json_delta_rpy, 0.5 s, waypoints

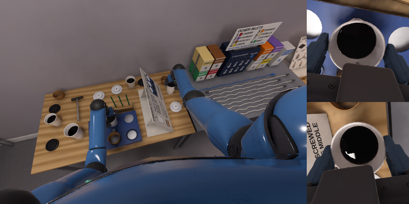R 691 -315 119, 29 0 -96, 0 -100 0, 82. L 513 180 125, 15 0 -99, 0 -100 0, 94. Base. Head -14 60. Camera 94 -16 954, 48 -12 -87, -25 -97 0

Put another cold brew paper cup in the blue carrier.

{"right": {"position": {"x": 0.4, "y": 0.4, "z": 4.0}, "rotation": {"roll": 0.0, "pitch": 0.1, "yaw": 0.0}, "grip": 0.83}, "left": {"position": {"x": 1.5, "y": 1.5, "z": 20.6}}, "base": {"forward": 0.0, "left": -0.2, "turn_left": 0.0}}
